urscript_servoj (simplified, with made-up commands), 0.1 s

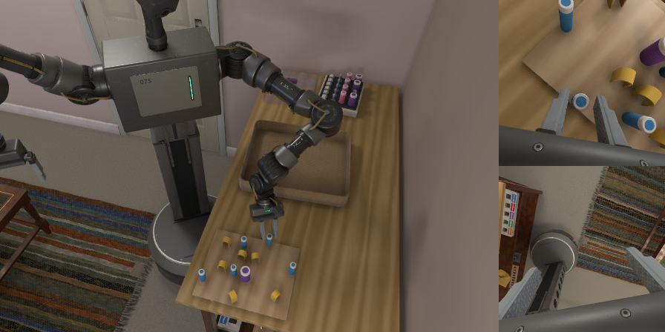R joints -17 139 28 108 -75 44 134, 432 -425 472, 0 0 -100, 0 -100 0, 110. L joints 81 37 -113 111 -52 -44 -28, 545 237 71, 50 -2 -87, -5 -100 0, 32. Torso joints 858. Base. Camera 1154 -27 1194, -63 19 -75, 29 96 1
right: servoj([-0.3002, 2.4299, 0.4936, 1.8819, -1.3042, 0.7709, 2.3410])
right: rq_move(0)
left: servoj([1.4204, 0.6504, -1.9639, 1.9421, -0.9071, -0.7625, -0.4905])
left: rq_move(180)
set_torso([0.858])
set_base([0.000, 0.000, 0.0000])

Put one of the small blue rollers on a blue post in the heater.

right: servoj([-0.2993, 2.4289, 0.4931, 1.8827, -1.3045, 0.7705, 2.3407])
left: servoj([1.3914, 0.6500, -1.9681, 1.9204, -0.8649, -0.7772, -0.5298])
set_base([0.000, 0.000, -0.0002])
